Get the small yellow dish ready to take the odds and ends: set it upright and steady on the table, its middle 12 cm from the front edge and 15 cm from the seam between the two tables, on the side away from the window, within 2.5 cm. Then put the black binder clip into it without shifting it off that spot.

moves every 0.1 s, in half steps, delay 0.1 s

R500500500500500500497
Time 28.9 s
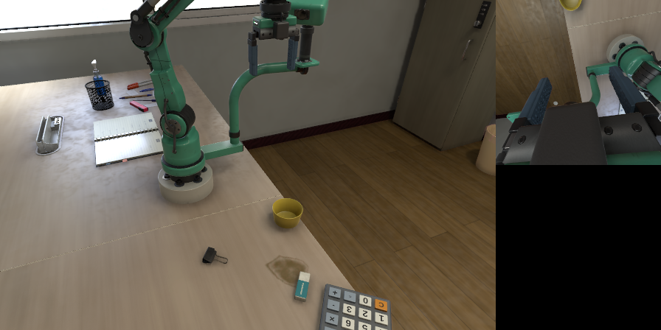C534 R513554412500600500409500459076

R500510494500498500500
R502526486501494498490
R503550471503488497500
R506572459503484497493
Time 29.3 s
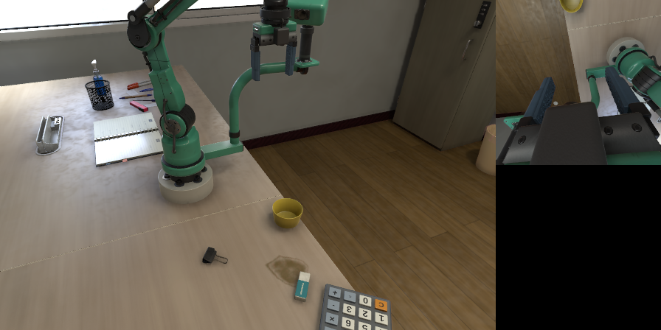C534 R513557410501600500410501457066

R507588451504480495500
R507594447504478495492
R508598445504478495500
R508596445502478494493
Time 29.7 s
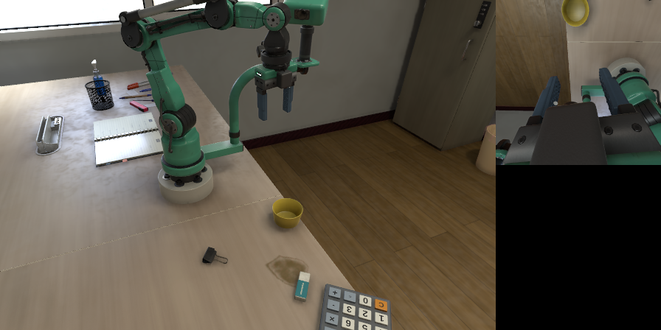C534 R514576399504600504417505445052

R508598445502478494500
R508598445504478495493
R506600448504478495500
R506600453504478495493
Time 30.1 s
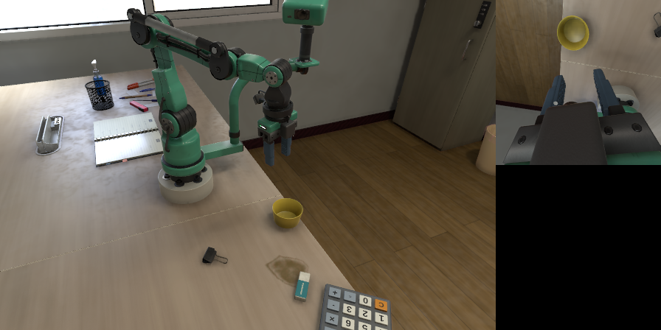C534 R516593389506600507426509434038

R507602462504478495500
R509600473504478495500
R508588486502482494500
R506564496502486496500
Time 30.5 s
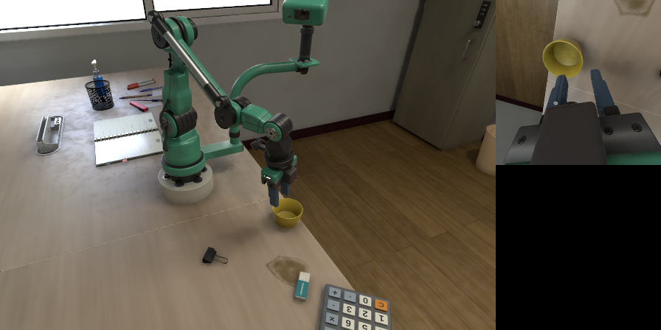C534 R518615381508599512437514423031

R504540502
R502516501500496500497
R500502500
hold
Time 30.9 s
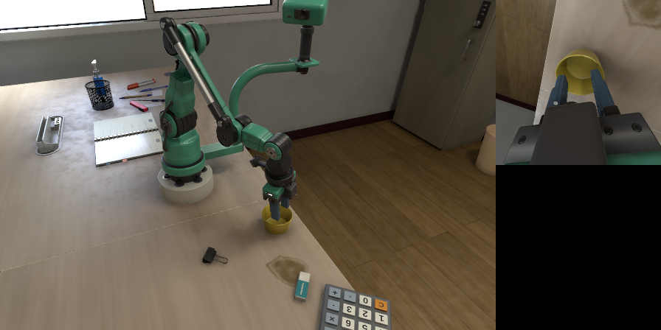C534 R518624381509599513443516419031

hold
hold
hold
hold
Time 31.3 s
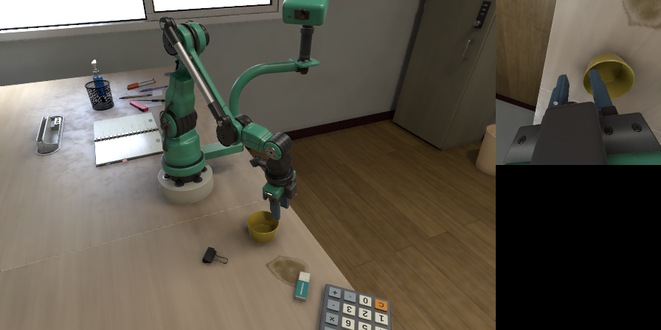C534 R518624381509599513443516419028

R493500501494498504500
R485500500486494507500
R474500500479488513500
R467498501473486517500
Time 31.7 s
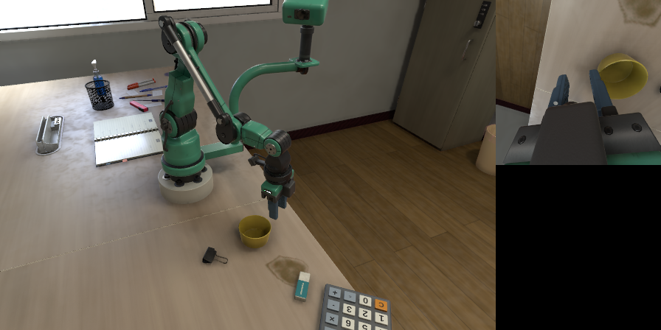C534 R517624381506599509444511418028

R464500503471486518500
R467504501473486517500
R475518498483490510500
R484532496491496505500
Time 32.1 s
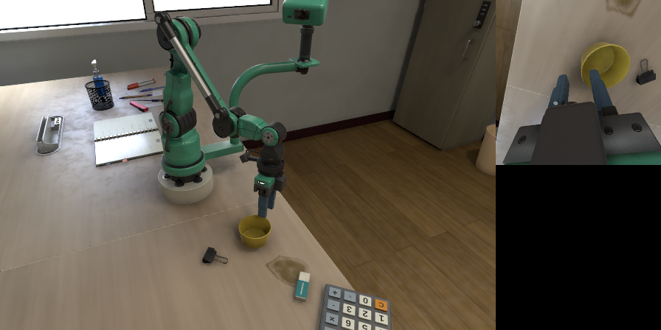C534 R510624381494599488454486412028

R492540494
R497538497
R499524497
hold
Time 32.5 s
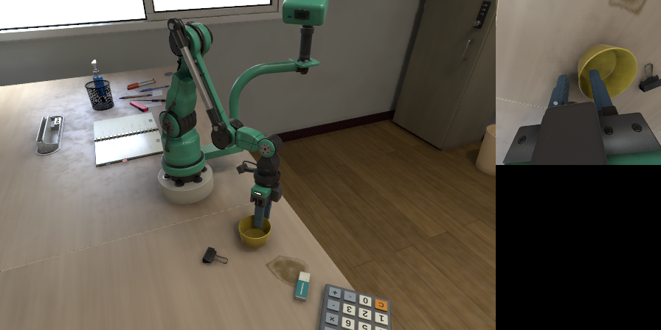C534 R508632380493599486455484412028

hold
R499500502502498501472
hold
R500500500500500500500
hold
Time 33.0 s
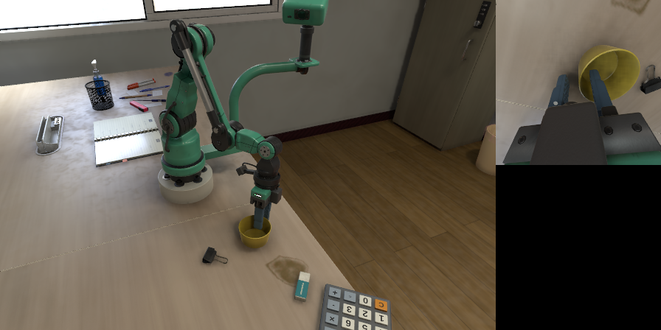C534 R508632380493599486455484412028

hold
hold
R500498500
R504486495
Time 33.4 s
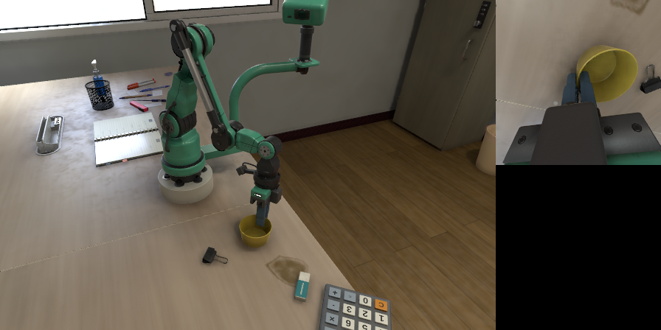C534 R508632380493599486455484412004

R506472490
R507464488
R506466490
R505478493
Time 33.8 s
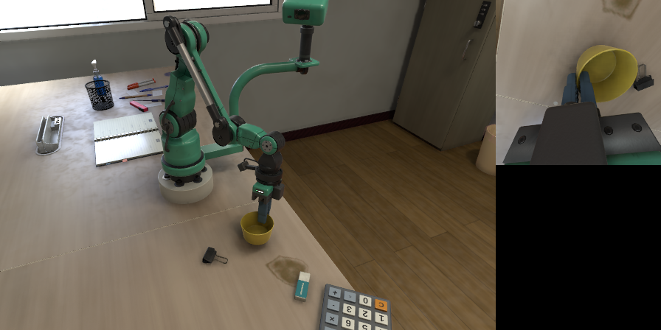C534 R509629379493599486455484412004

hold
R500498500
hold
hold
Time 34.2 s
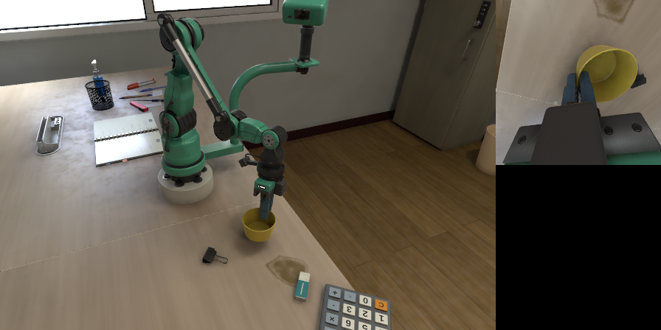C534 R509625378493599486455484412004

R502502494500494500500
R505506487500490500500
R510514480500484500500
R513522479500482500500
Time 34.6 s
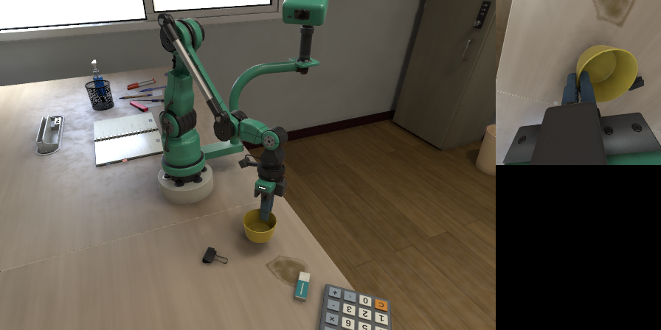C534 R510625377493599486458484411004

R509530484500488500500
R504532491
R502524496
R501512498500500500522
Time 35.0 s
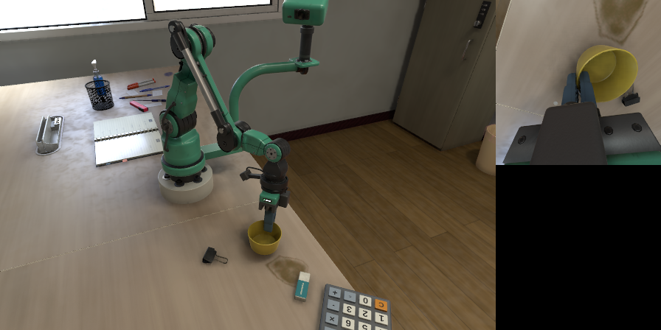C534 R512631374494599485466484407004

R500504500
hold
hold
hold
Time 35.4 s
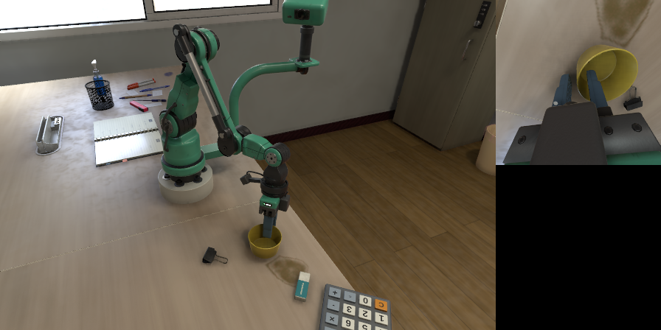C534 R512632373494599485466484407021

hold
R501480503
R498462504
R479454493503498499503
R455458477507496499506
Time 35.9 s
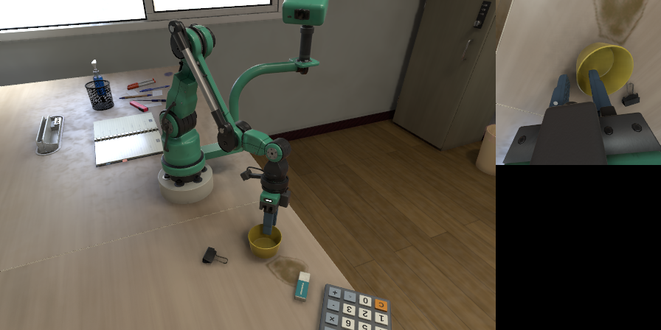C534 R512630374494599485466484407026

R430474460510492496500
R413498449513490495509
R408514445513490495500
R416522448512492496500
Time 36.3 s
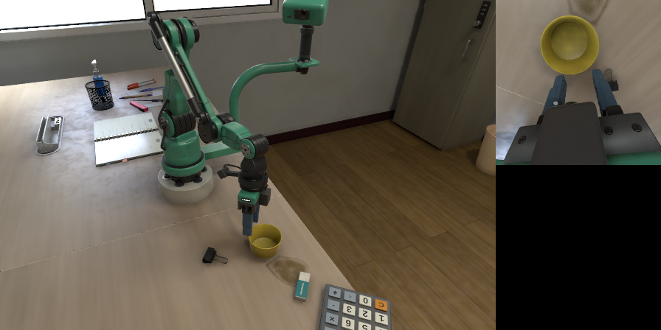C534 R499623367498600492470492405035

R437530463510494498500
R463536478507496499500
R484526491504496500500
R496510498502498501503
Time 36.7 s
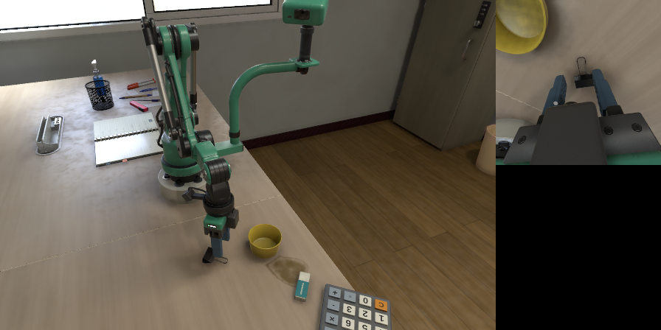C534 R486629359500600499474499403035

R500502500
hold
hold
R500500500500500500503
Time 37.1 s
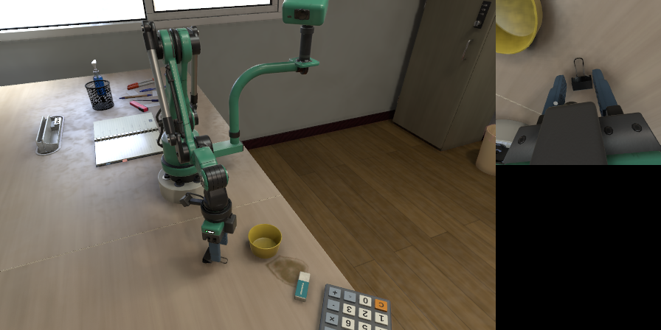C534 R485630358500600500475500403035

hold
hold
R501514498500504500500
R501528498500506500500
R499532497500506500500
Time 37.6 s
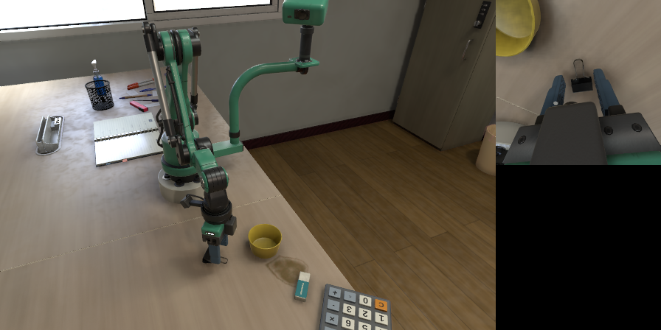C534 R485632358500600500474500404038

R498528499
R500516500
hold
hold
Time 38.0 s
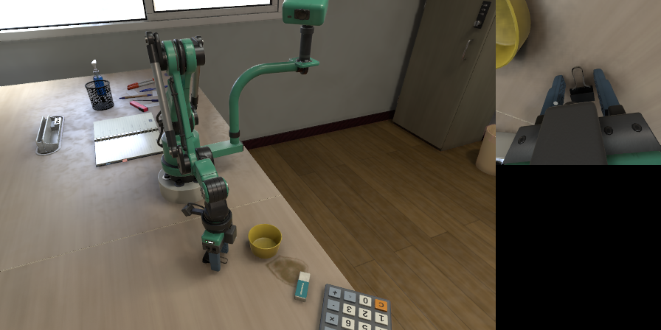C534 R485637358500600500472500404038

R500500500500500500462
hold
hold
hold
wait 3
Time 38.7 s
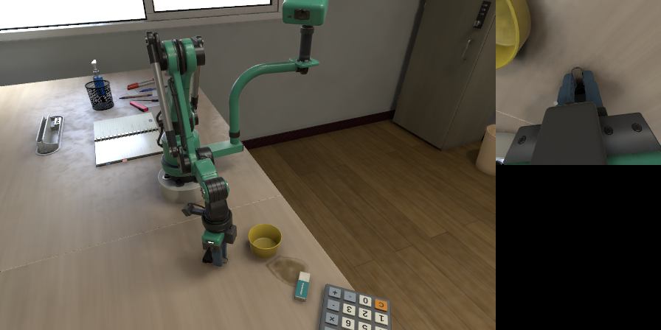C534 R485637358500600500472500404013

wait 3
R504484502498500495500
R510466502498500490500
R516444502495500485500
R528428505494500478500
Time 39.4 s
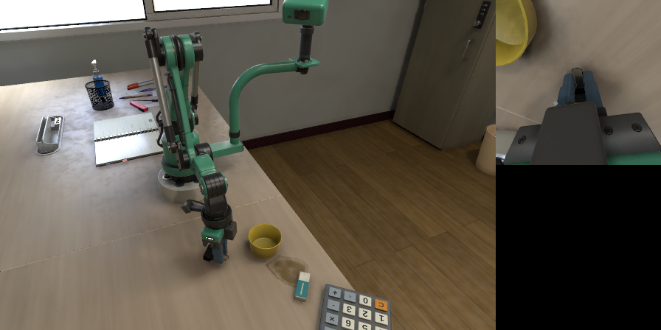C534 R486635358502600499472500404013

R550436514492500473500
R574454520490500472500
R588478523492500473500
R591492527492500473500
